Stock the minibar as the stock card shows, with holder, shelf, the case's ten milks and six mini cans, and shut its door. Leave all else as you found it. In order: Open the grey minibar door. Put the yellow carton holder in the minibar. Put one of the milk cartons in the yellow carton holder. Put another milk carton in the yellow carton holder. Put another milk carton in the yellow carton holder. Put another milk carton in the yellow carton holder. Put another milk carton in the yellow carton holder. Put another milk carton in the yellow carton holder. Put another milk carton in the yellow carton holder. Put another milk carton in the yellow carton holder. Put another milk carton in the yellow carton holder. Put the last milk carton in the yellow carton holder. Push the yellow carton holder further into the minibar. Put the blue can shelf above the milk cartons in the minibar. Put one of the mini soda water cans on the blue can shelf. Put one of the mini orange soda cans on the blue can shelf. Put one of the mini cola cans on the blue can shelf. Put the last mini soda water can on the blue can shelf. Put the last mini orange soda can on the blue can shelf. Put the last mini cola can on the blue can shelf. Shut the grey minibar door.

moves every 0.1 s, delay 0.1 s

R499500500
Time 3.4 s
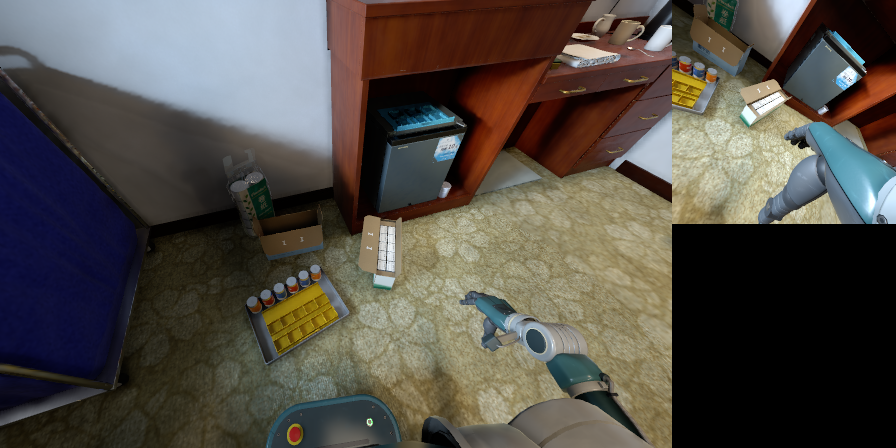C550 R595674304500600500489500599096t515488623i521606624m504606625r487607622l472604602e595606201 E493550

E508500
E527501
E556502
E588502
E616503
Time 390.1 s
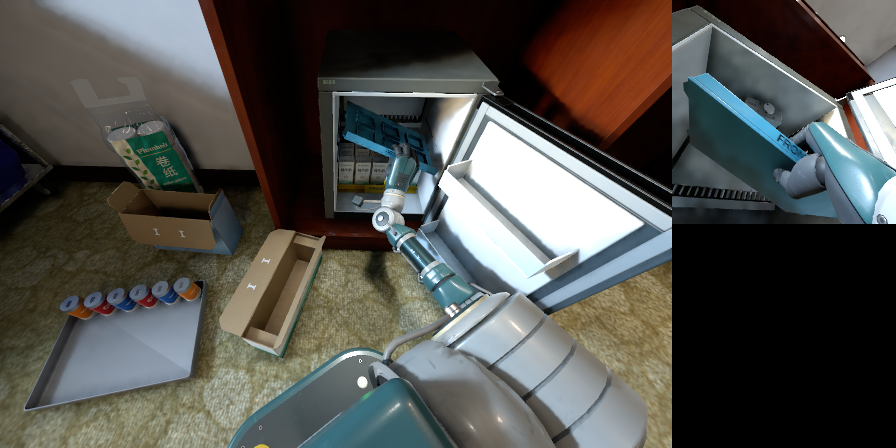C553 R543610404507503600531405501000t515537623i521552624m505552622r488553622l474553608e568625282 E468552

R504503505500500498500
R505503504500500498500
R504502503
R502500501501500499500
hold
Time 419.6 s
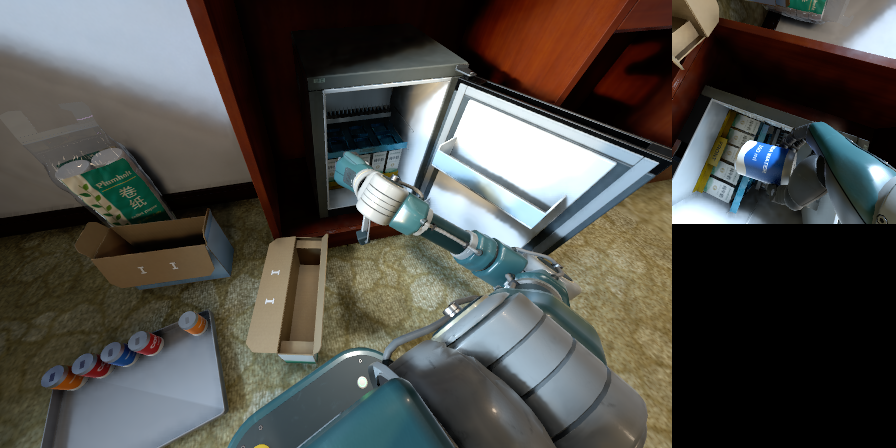C553 R514603372542544579411502546046t516516625i524578626m506577625r490543556l478542551e587605292 E468552

Re470537482
Re473530484
hold
hold
hold
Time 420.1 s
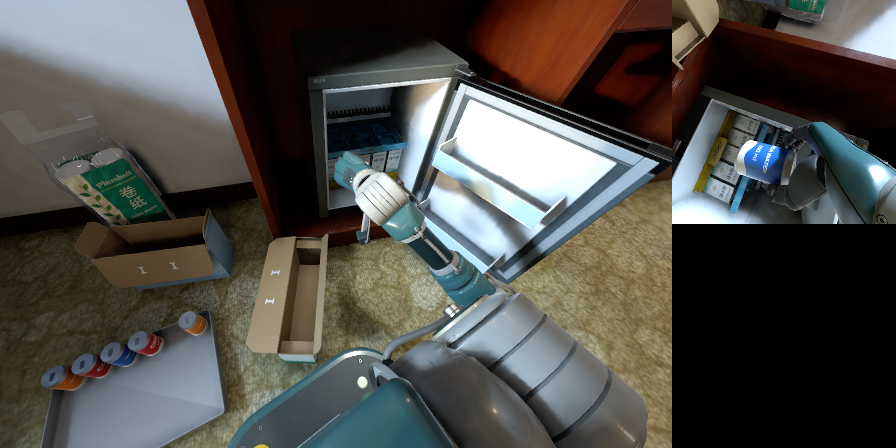C553 R514603371542544579411502546046t516516625i524578626m506577625r490543556l478542551e574621285 E468552

hold
B499497504
B493486516
B486472533
Rt499513498 B481462545
B480461547
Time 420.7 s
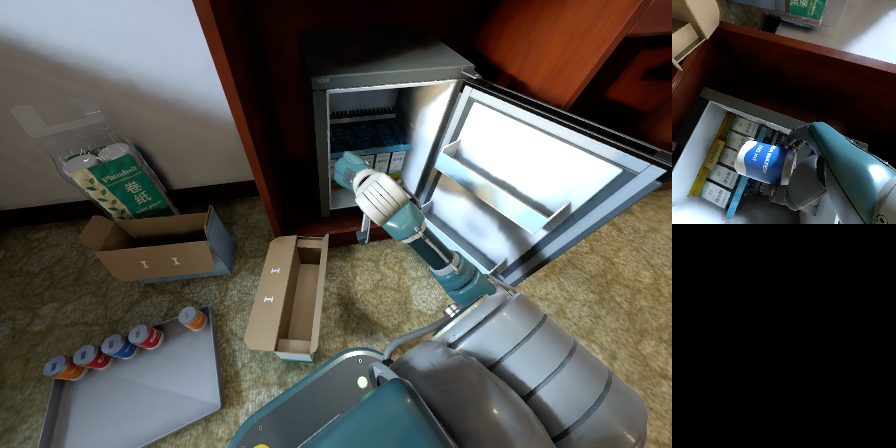C553 R515603371542544579411502546046t516516625i524578626m506577625r490543556l478542551e575621285 E468552

B484469537
B492484520
hold
hold
hold
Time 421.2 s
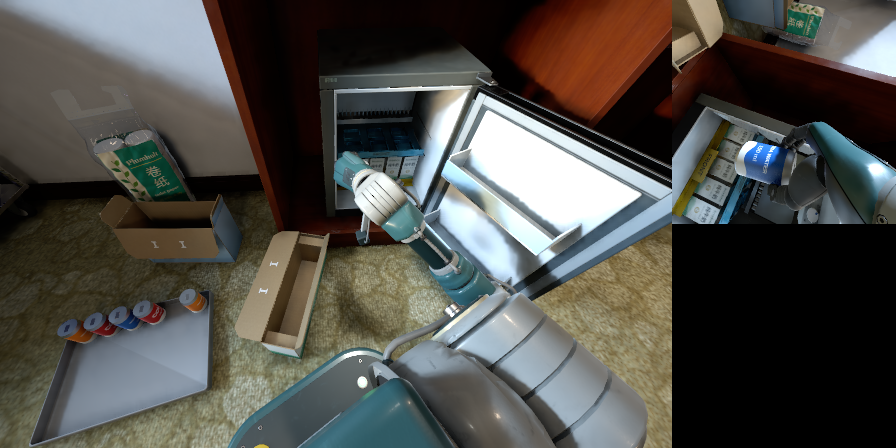C553 R514603371542544579411502546046t515516625i524578626m506577625r490543556l478542551e573621285 E468552

R501499500
hold
hold
hold
R520500518501505501500
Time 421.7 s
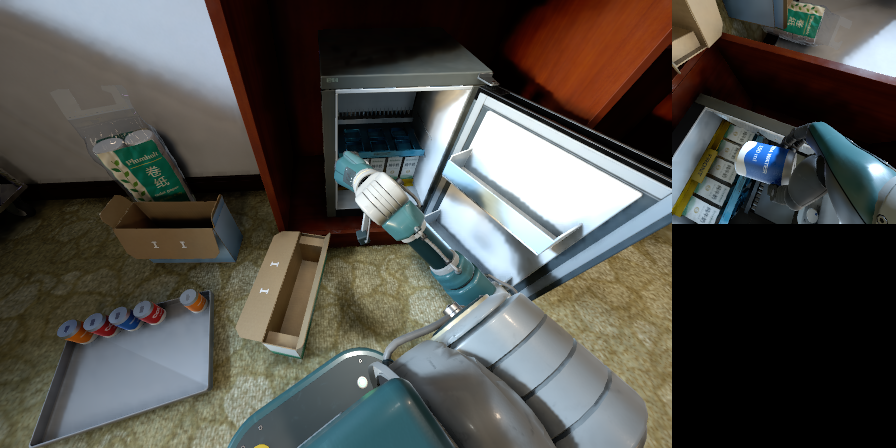C553 R514603372542544579411502546046t515516625i524578626m506577625r490543556l478542551e574621285 E468552

R541500537501509502500
R550501545501511502500
R549500545502511502500
R549500545502511502500
R548500545502511502500
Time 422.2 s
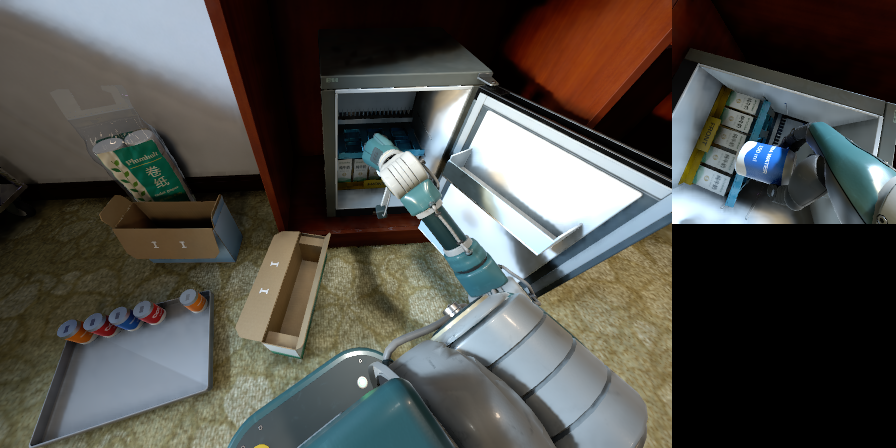C553 R537604391554545572421498561046t515516625i524578626m506577625r490543556l478542551e578617286 E468552

R543500545501510502500
R535500547501508502500
R522499551
R511500554
R506499552
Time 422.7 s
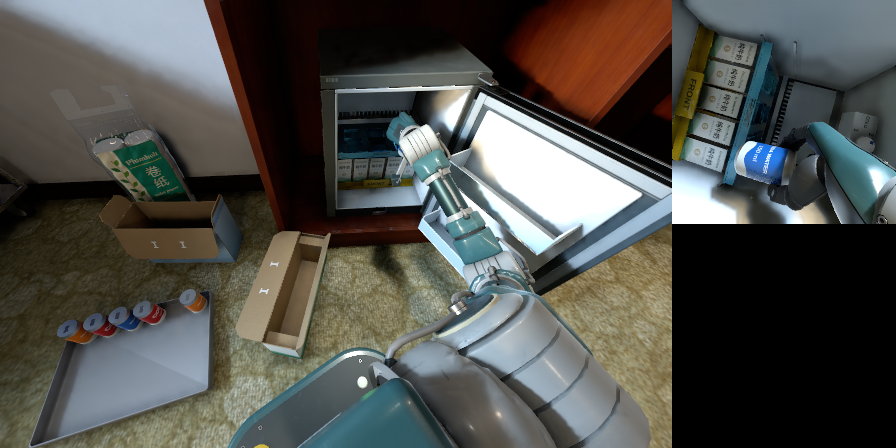C553 R556605417561546564430495571046t515516625i524578626m506577625r490543556l478542551e576611298 E468552

R504499549
R502500542501500499500
R500501536
R499501533
R499501533
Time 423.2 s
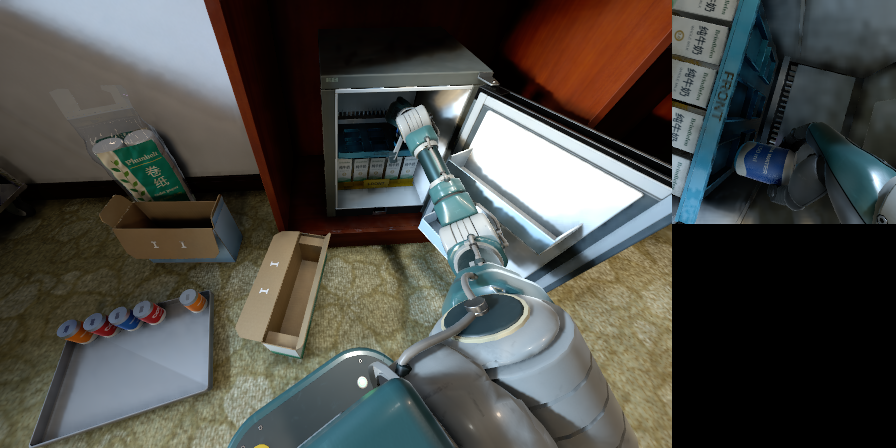C553 R558607441562545564430495571046t515516625i524578626m506577625r490543556l478542551e565602314 E468552

R499502533t501512498
R500501530
R499499518
Rt501515498i500491499m500494499
R499498500t501517497i499490498m500493498
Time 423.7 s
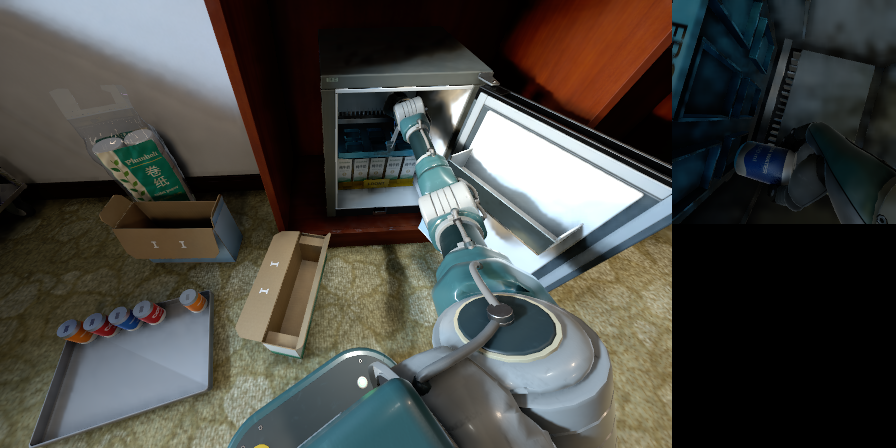C553 R558608455562546564430495571046t515516624i524578626m506577625r490543556l478542551e553592326 E468552

R499498499501500500500
hold
Ri499491499
hold
Rt502518497i499490499
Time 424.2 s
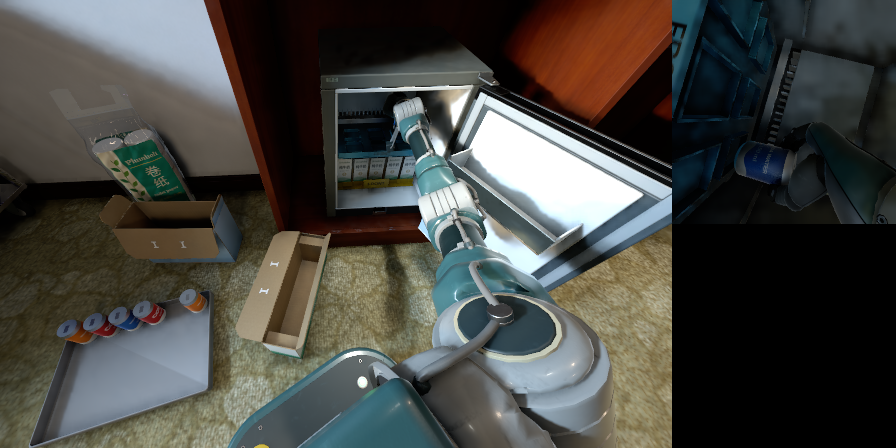C553 R558608455562545564430495571046t515516624i524578625m507576625r490543556l478542551e553592326 E468552

hold
R499498498
hold
hold
hold
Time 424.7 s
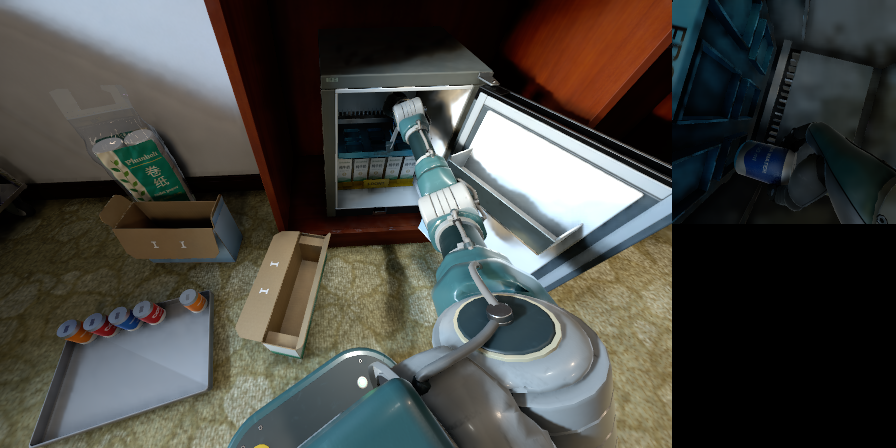C553 R558608454562545564430495571046t516516624i524578625m507576625r490543556l478542551e553592326 E468552

R499501498498500499500t500517498
R498503498496500499500
R498504498497500499500
R498504498t500516497i499491499m499494499
R497503496t500514498i499492499m499495499
R496501495499500501500t500513498m500496499
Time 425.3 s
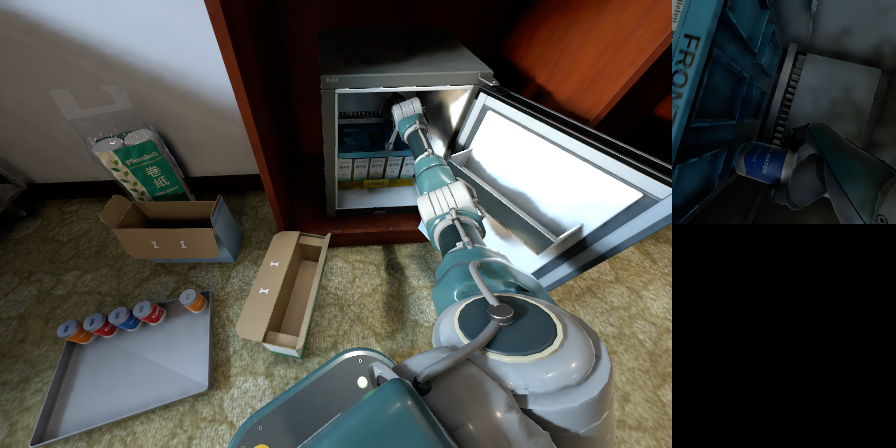C553 R557611454562547563430498571046t516516625i524578625m506576625r490543556l478542551e553592326 E468552

R499500498496500504500t500512498
R503501502493500506500i500492499
R505502504494500505500t502512498
R504503503496500504500t503514498i500491499m500494499
R501500501498500502500t502515498i499490499
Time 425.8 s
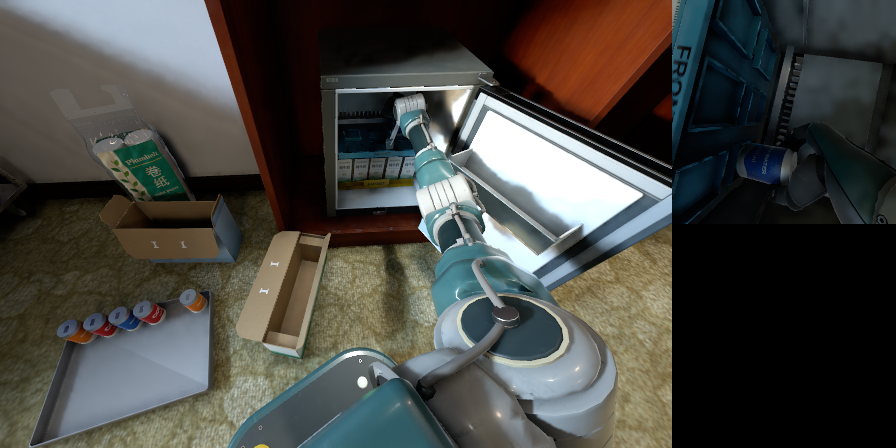C553 R557612454559555559430499571046t515516625i524579626m506577625r490543556l478542551e551588328 E468552

R500498499
hold
Rt501514498i499491499m500495499
Rt501510498i499493499m500496499
Rt500504500i500498500m500499500
R501499498t500499500i500501500m500501500
R501499497t500499500
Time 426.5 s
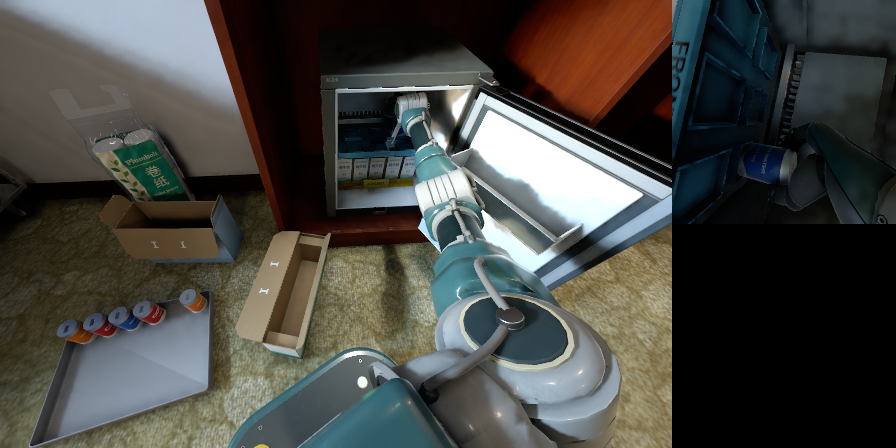C553 R558613455558557558430499571046t516516624i524579626m506576625r490543556l478542551e551587329 E468552

Rt500498500i500502500m500502500
Rt500498500i500502500m500502500
R498498498t500494500i500506500m500506500r500499501l500499501
R491495490t500493500i500507500m500508500r500500503l500500503
R484492481i500504500r500499505l501498505
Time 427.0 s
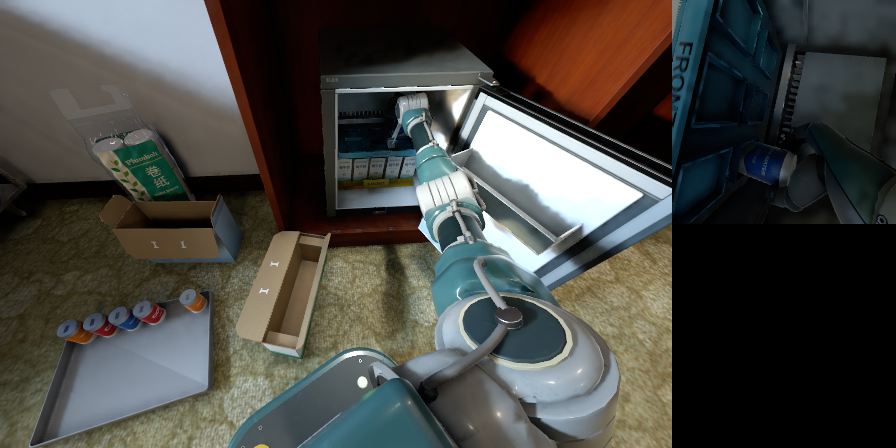C553 R558613454558557558430499571054t515513625i524583626m506580625r490543556l478542551e551587328 E468552

R482492472r500497505l500499503
R485492464t500499500m500501500r500498506l501498505e518527479
R490493453r500500503
R493494444r500501503l501499503
R494494439499500500500r500500502l500500502
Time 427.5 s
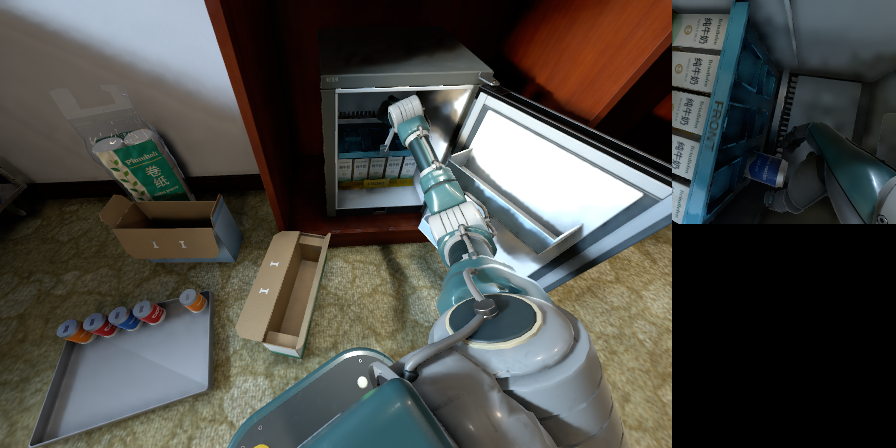C553 R550609438558557558430499571065t515507625i524587626m506587625r490541564l478539558e561600318 E468552

R495494439
R494494440e523515466
R493495440e518515467
R488495441500499499500e515514469
R482495443502498497500
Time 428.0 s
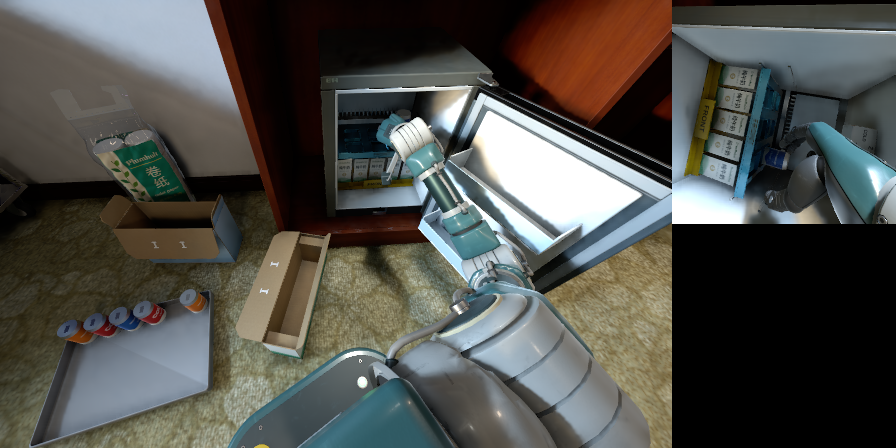C553 R546606405558557558429499571065t515507625i524587626m506587625r490541566l478539560e576610298 E468552

R475496446503496495500
R470497448504494494500
R466498449505493494500
R468497452505494494500
R480498470503496496500
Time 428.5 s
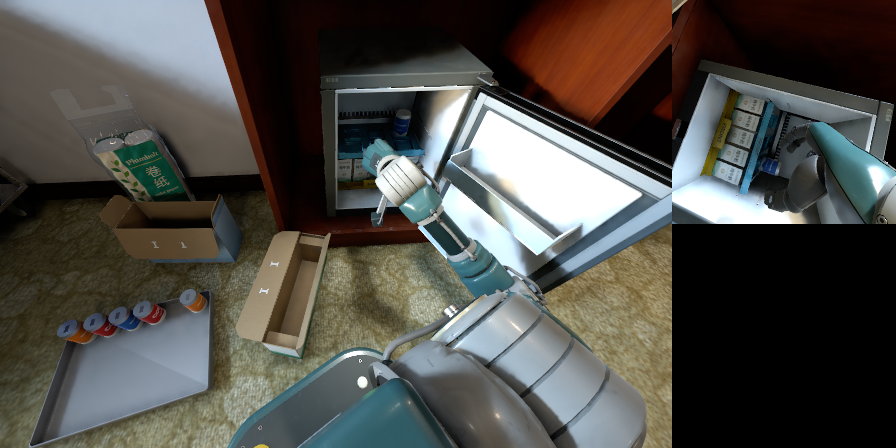C553 R532604377556548568423500564065t515507625i524587626m506587625r490541566l478539560e580616285 E468552

R493499489
hold
hold
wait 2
R500500500
R500500501
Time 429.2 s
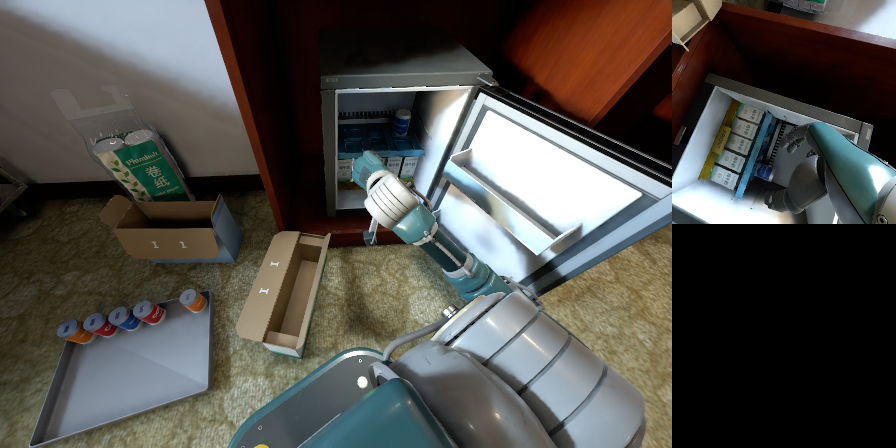C553 R527603370555544571421501561065t515507625i524587626m506587625r490541566l478539560e580618283 E468552

hold
hold
hold
B500502503
B498508511
R499499499 B496515523
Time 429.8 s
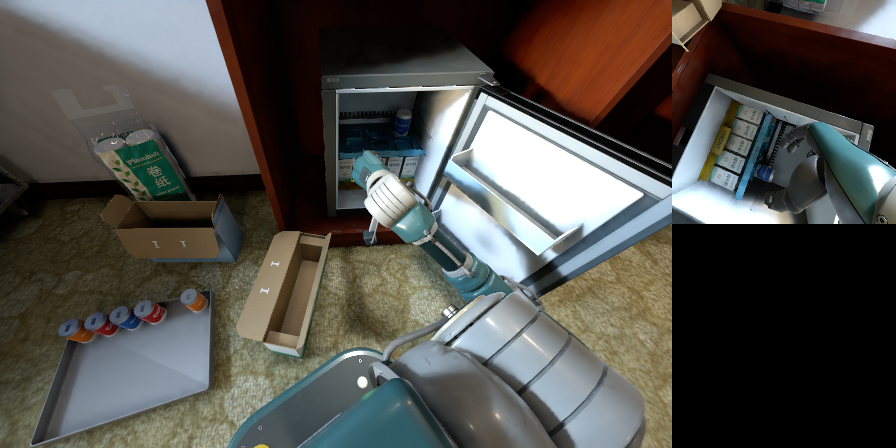C553 R527603370555544571421501561065t515507625i524587626m506587625r490541566l478539560e580618282 E468552

B493523536
B491530547
B489537557
B487541564
B486545570
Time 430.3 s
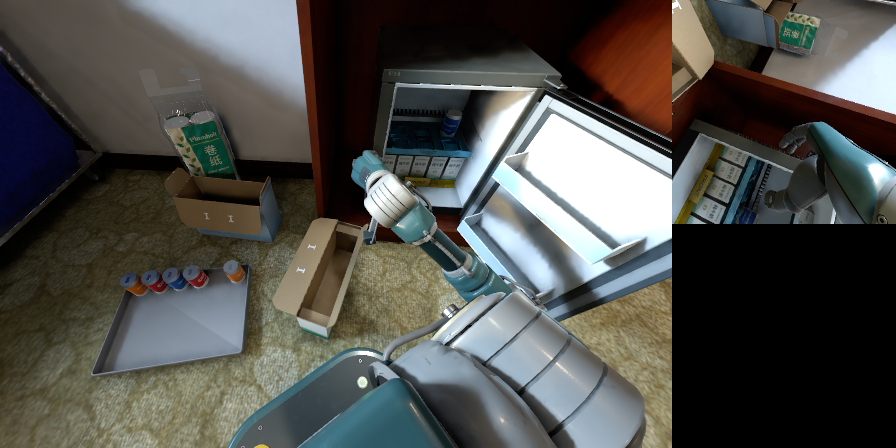C553 R527603370555544571421501561065t515507625i524587626m506587625r490541566l478539560e583618282 E468552

B485547575
B484548577
B483548577
B484547574
B485544571
